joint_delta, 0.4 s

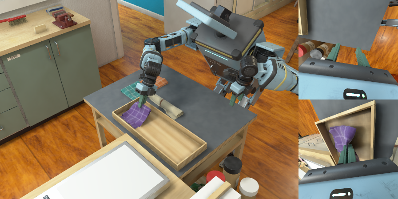R joints 125 12 -82 67 66 -82 145, 707 -56 914, 47 0 -88, -88 -1 -47, 4. L joints 140 68 -77 112 -66 106 -41, 432 330 1011, -1 -17 -99, -100 1 1, 49. Torso joints 307. Base. Camera 1406 921 1890, -48 -62 -62, -76 65 -6

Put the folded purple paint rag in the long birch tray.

R496494510483528476484502
